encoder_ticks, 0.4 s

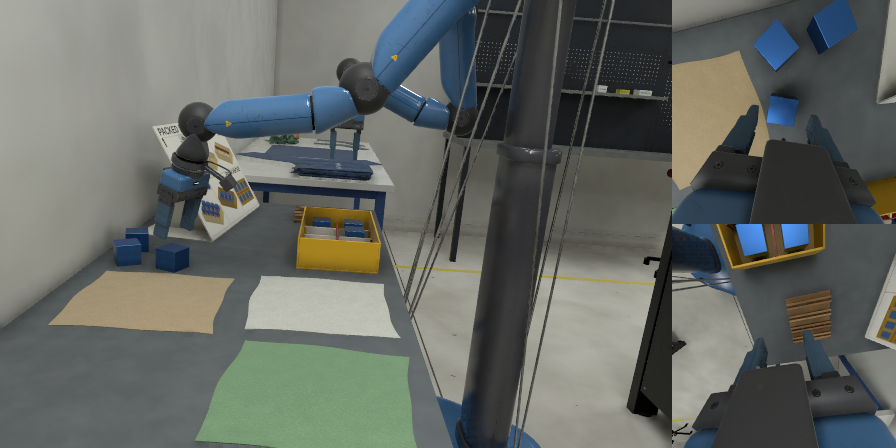R joints 7 -18 132 0 -114 -98, 307 -242 1002, 0 0 -100, 100 1 0, 53. L joints 3 29 52 7 -68 -28, 650 220 887, 23 -10 -97, -40 -92 0, 70. Torso joints 822. Base. Camera 347 1302 1193, -2 -97 -25, -100 0 7
2127,1843,3551,2050,751,938,53,2083,2382,2640,2130,1272,1724,70,822,0,0,2048

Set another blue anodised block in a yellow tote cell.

2127,1842,3551,2050,751,939,53,2084,2438,2455,2139,1401,1704,70,822,0,0,2048
